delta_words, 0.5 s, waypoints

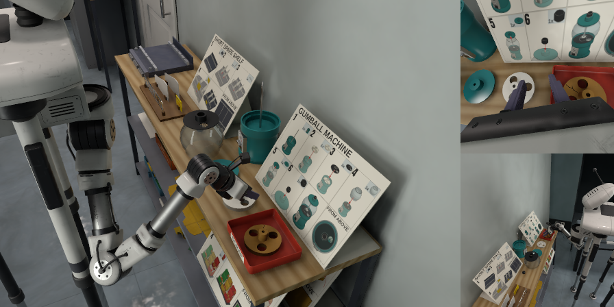R 58 800 878, 55 71 43, 61 0 -79, 46. Camera 909, 0 60 80, 100 0 0

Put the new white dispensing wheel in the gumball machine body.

R left 28 down 9 away 73 ccw 18
